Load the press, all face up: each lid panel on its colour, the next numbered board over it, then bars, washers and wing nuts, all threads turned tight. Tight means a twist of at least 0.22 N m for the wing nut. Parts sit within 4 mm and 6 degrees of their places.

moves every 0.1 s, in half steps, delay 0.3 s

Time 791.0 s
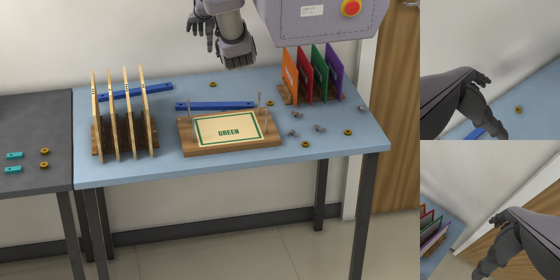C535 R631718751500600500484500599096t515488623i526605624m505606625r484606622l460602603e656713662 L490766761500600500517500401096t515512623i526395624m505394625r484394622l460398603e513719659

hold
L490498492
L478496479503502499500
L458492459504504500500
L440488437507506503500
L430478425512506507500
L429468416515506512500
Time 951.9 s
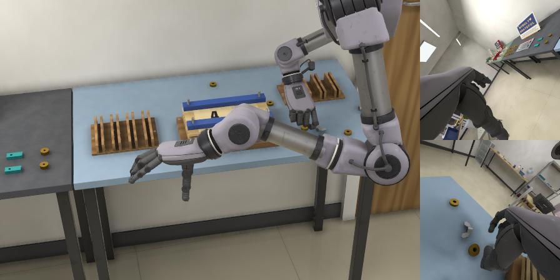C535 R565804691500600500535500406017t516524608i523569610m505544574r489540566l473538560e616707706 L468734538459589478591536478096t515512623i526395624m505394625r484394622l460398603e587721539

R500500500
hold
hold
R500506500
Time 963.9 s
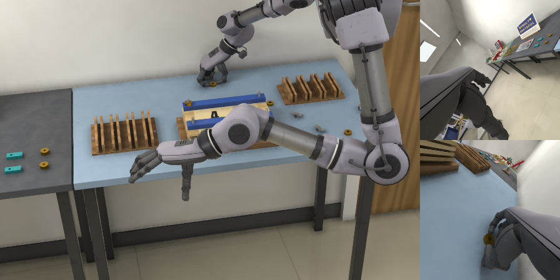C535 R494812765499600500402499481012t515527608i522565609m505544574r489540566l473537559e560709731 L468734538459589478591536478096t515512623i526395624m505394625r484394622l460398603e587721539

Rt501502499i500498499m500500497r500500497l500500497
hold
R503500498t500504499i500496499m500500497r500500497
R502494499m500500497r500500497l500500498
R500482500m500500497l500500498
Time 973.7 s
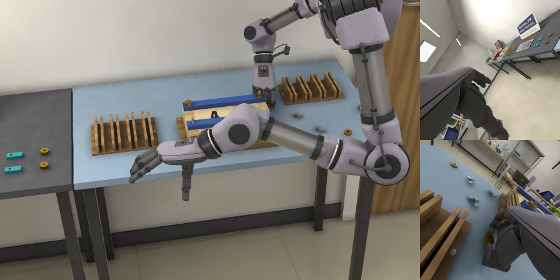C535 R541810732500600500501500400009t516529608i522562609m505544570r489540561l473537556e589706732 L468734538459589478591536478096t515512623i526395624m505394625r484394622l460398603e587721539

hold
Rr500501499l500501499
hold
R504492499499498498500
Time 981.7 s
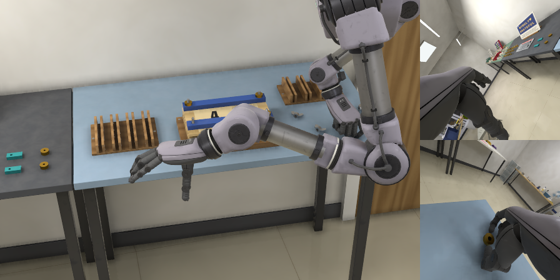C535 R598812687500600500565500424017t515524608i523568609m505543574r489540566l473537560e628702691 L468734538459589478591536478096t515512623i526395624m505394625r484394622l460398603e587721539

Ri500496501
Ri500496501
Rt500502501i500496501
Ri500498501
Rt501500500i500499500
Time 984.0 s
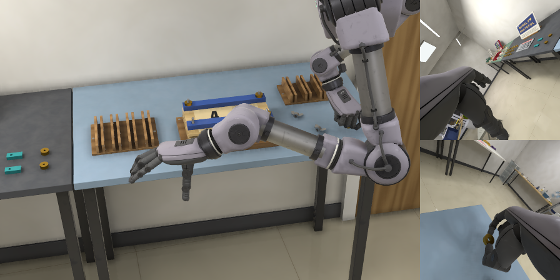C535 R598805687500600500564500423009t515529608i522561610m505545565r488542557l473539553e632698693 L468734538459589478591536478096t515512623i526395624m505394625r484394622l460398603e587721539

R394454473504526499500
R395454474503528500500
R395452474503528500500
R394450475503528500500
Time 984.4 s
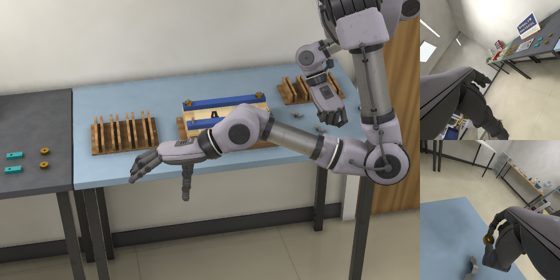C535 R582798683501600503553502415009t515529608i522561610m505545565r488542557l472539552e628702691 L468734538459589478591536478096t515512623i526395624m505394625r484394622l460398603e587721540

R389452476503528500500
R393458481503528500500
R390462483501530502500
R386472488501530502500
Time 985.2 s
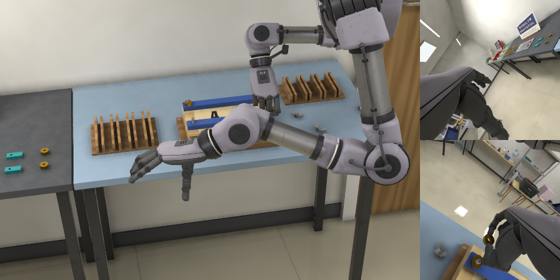C535 R537779674502600506515506401009t515529608i522561610m505545565r488542557l472539552e605719686 L468734538459589478591536478096t515512623i526395624m505394625r484394622l460398603e587721540

R382502501498528504500
R382504504495528504500
R385504504495528504500
R406504506496524505500
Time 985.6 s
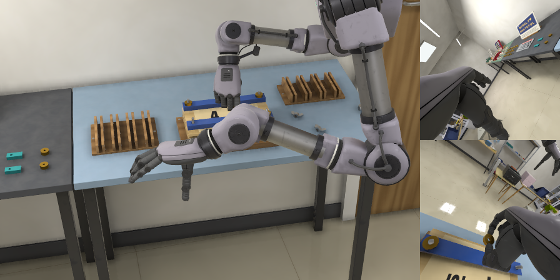C535 R511777673503600504494505400009t515529608i522561610m505545565r488542557l472539552e585726686 L468734538459588478590536478096t515512623i526395624m505394625r484394622l460398603e587721540

R431504503498518504500
R461502504500510503500
R484500502
hold
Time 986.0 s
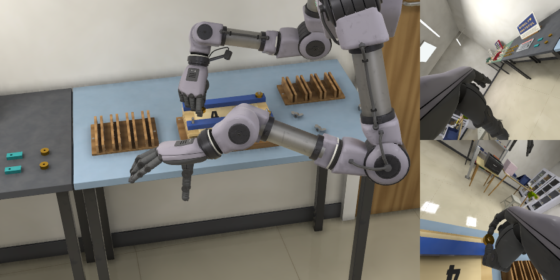C535 R486778673502600501473501404009t515529608i522561610m505545565r488542557l472539552e566727687 L468734538459589478591536478096t515512623i526395624m505394625r484394622l460398603e587721540

hold
hold
R506508501
R510518503
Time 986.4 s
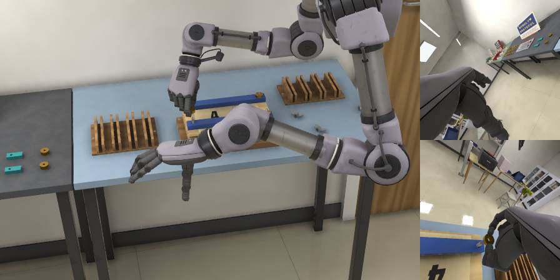C535 R478778674500600500467500406009t515529608i522561610m505545565r488542557l472539552e562727687 L468734538459589478591536478096t515512623i526395624m505394625r484394622l460398603e587721539

R508522501
R504522499
R498518497
R496514498t502504499i500495497
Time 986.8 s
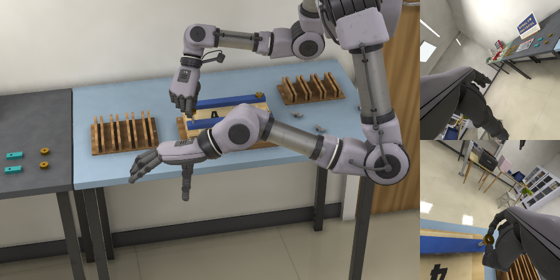C535 R479780674500600500467500406009t515529608i522561610m505545565r488542557l472539552e563727687 L468734538459589478591536478096t515512623i526395624m505394625r484394622l460398603e587721539

R496516498
R500520500
R502518499
R501514502
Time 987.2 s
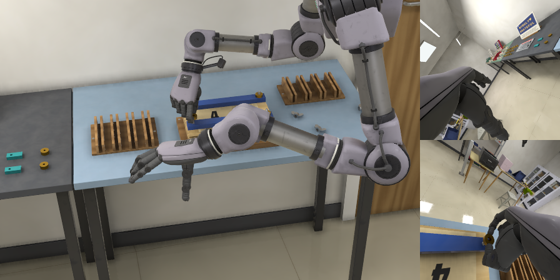C535 R479784674500600500467500406009t515529608i522561610m505545565r488542557l472539552e563727686 L468734538459589478591536478096t515512623i526395624m505394625r484394622l460398603e587721539

hold
hold
hold
Rt500502499i500498499
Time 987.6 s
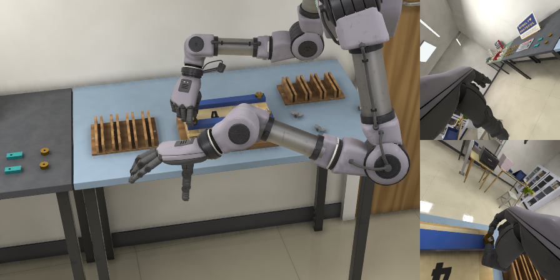C535 R479788674500600500467500406009t516529608i522561609m505545565r488542557l472539552e562727686 L468734538459589478591536478096t515512623i526395624m505394625r484394622l460398603e587721539

Rt500499500i500499500
Ri500501500
hold
Rt500499500i500501500
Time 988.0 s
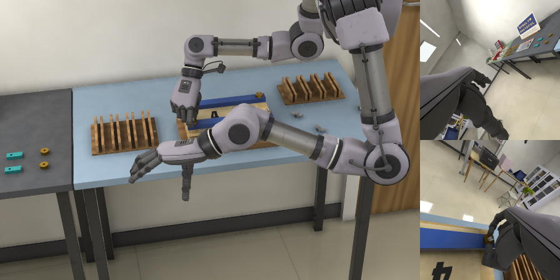C535 R479788674500600500467500406009t516528608i522561609m505545565r488542557l472539552e562727686 L468734538459589478591536478096t515512623i526395624m505394625r484394622l460398603e587721539

Rt500498500i500501500
Ri500502500
Ri500501500
R500496500t500498500i500504500m500499504r500499503l500499503
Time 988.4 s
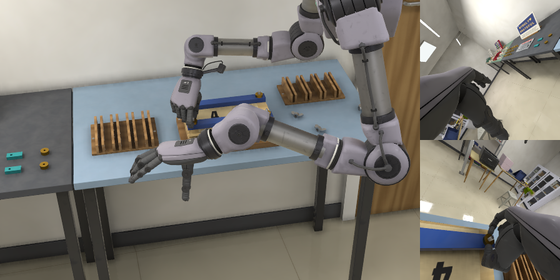C535 R479788674500600500467500406011t515527608i522563610m505545565r488542557l472539552e562727686 L468734538459589478591536478096t515512623i526395624m505394625r484394622l460398603e587721539

R500488500i500505500m500500506r500499505l500499505
R500476500t500499500m500500506r500499506l500498505
R500464500m500500505r500499505l500499504
R500462500m500499504r500499504l500500503
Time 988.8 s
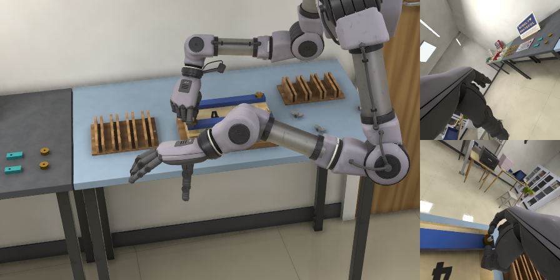C535 R479788674500600500467500406015t515525608i523565610m505544567r488541559l473539553e562727686 L468734538459589478591536478096t515512623i526395624m505394625r484394622l460398603e587721539

R500470500
R500480500l500500501
hold
hold
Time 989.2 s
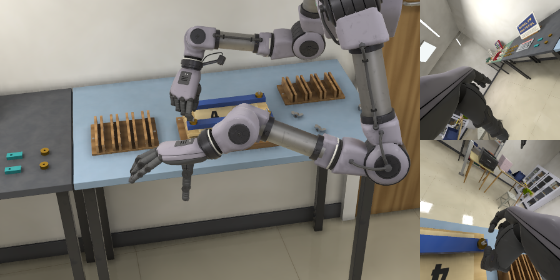C535 R479780674500600500467500406017t515524608i523569610m505544573r489540565l473538559e563727686 L468734538459589478591536478096t515512623i526395624m505394625r484394622l460398603e587721539

hold
R500500500 B498502496
B490510484
B479520468
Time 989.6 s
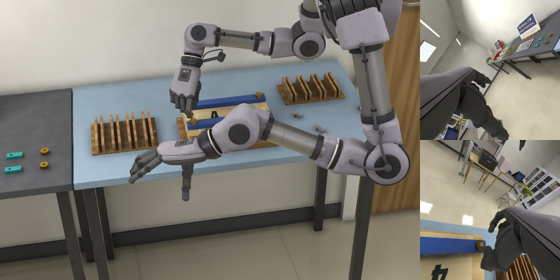C535 R479779674500600500467500406017t515524608i523569610m505543574r489540566l473538559e563727687 L468734538459589478591536478096t515512623i526395624m505394625r484394622l460398603e587721539

B470529453
B464536442
B460541436
B459542435
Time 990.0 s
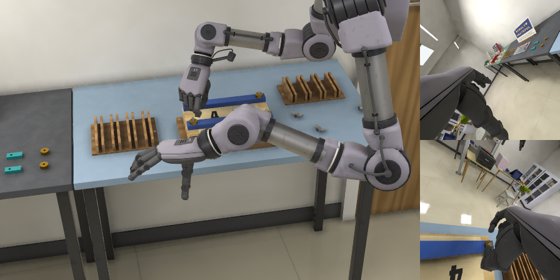C535 R489779674500600500461500408017t515524608i523569610m505543574r489540566l473537559e571727683 L468734539458589481589536472096t515512623i526395624m505394625r484394622l460398603e588721535

B462539440
B468533448
B477523462
B487512479
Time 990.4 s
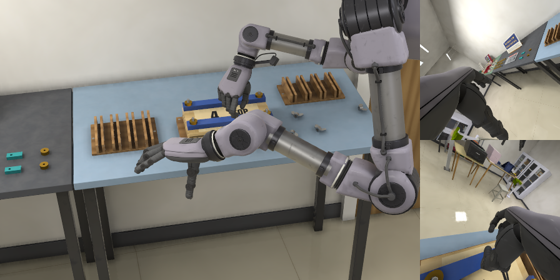C535 R517779672500600500444500417017t515524608i523569610m505543574r489540566l473537559e598727666 L472734543455589489582536455096t515512623i526395624m505394625r484394622l460398603e587721517

hold
hold
hold
hold
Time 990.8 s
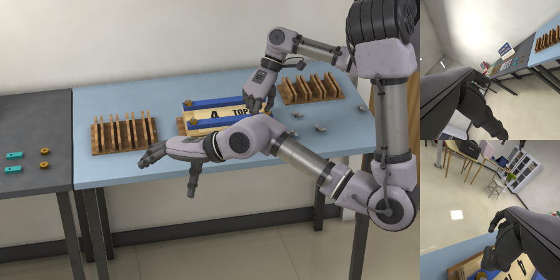C535 R531779668500600500436500423017t515524608i523569610m505543574r489540566l473537559e614727651 L473734544454589493577536447096t515512623i526395624m505394625r484394622l460398603e585721505

hold
hold
hold
Rt510506502i501508504m500500505r500500501
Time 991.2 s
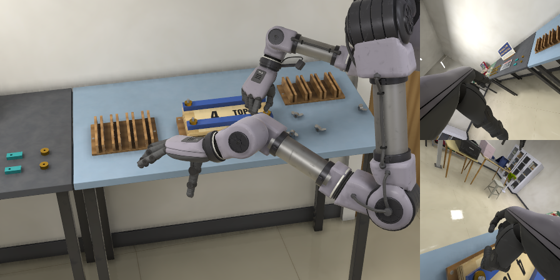C535 R530779669500600500436500423017t515524608i523569610m505543574r489540566l473537559e614727652 L473734545454589493577536448096t515512623i526395624m505394625r484394622l460398603e585721505

Rt533522502i502526509m500508528r500498513l500500505
Rt546541491i505558499m500548550r499521545l499507527
Rt539556476i506562485m500593534r495571550l492541544
Rt509560465i505544479m500595503r491601518l484577525
Rt491543472m500561481l484574501
Rt490520486i501506494l490545482
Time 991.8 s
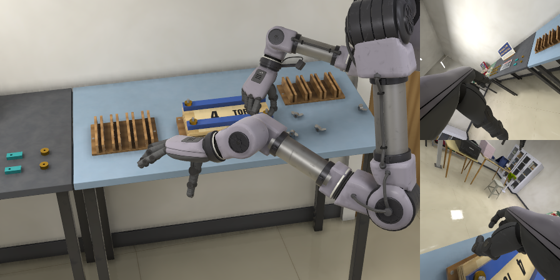C535 R530779669500600500436500423017t547542611i525598619m505552605r489539584l473537568e614727651 L473734545454589493577536447096t515512623i526395624m505394625r484394622l460398603e585721505

Rt494503499i500497504m500499500r499508494
Rt498488509i496468524m500466516r502482512l500498501
Rt491474513i493435531m500416506r506436515l507468516
Rt480461509i491416519m500407471r508407483l515429503
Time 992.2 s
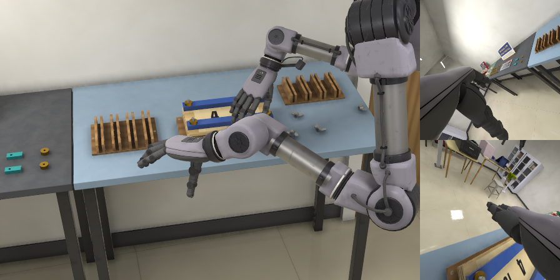C535 R530779669500600500436500423028t559602575i530642598m505647608r481638604l457617591e614727651 L473734545454589493577536447096t515512623i526395624m505394625r484394622l460398603e585721505

Rt467454498i494437504m500437453r506425450l515427472
Rt474467495i497469497m500477463r502464454l509453457
Rt485482495i499492498
Rt494495496i500498500m500498493r500499493
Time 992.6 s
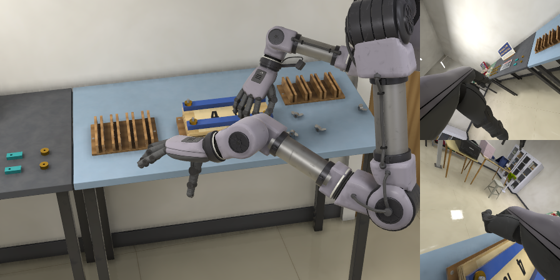C535 R530779669500600500436500423000t549579587i524583629m505566615r487575616l464584604e614727651 L473734545454589494577536447096t515512623i526395624m505394625r484394622l460398603e585721505

R502500501500502500500r500501495l500500496
R512502508501512498500t497498498i500496499m500500497
R528504519501524498500t498498499i500497499
R551510535501544498500t499499499
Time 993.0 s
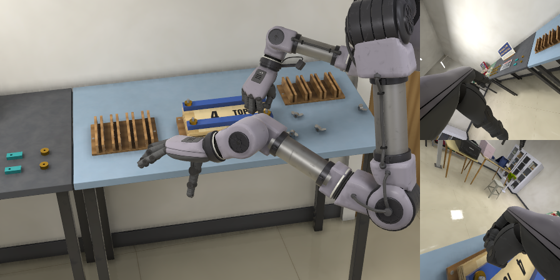C535 R530779669500600500436500423000t524546582i521552626m505544577r489539570l473537561e614727651 L473734545454589494577536447096t515512623i526395624m505394625r484394622l460398603e585721505

R569518548501560496500t499500499
R574528555501570498500
R571540560501576503500
R561554556501574506500
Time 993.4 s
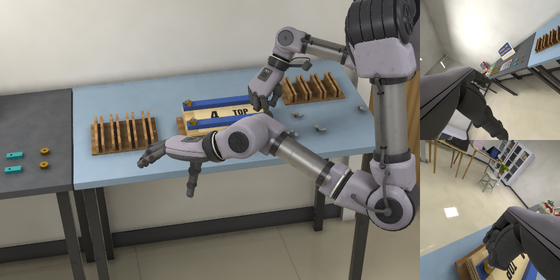C535 R536780673502600501422502437000t522544581i520547625m505543574r489540566l473537559e624727653 L472734545454589494577536447096t515512623i526395624m505394625r484394622l460398603e585721505

R550560548502570504500
R534552535502554504500
R522538522502538501500
R511520512502520501500
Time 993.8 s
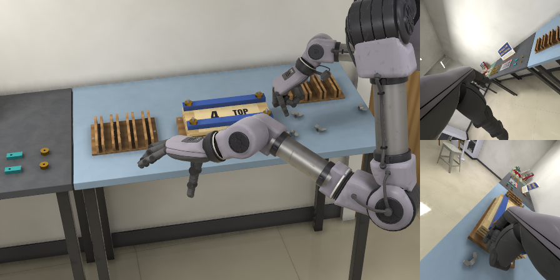C535 R552788685501600499401501486000t521544580i520547625m505543574r489540566l473537559e644722655 L473734545454589494577536447096t515512623i526395624m505394625r484394622l460398603e585721505

hold
hold
hold
R498512499
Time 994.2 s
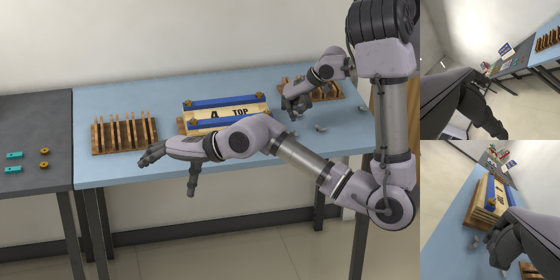C535 R557796691500600499401500516000t521544580i520547625m505543574r489540566l473537559e647721651 L473734545454589494577536447096t515512623i526395624m505394625r484394622l460398603e585721505

R498526496
R498532496
R499530497
R498522499
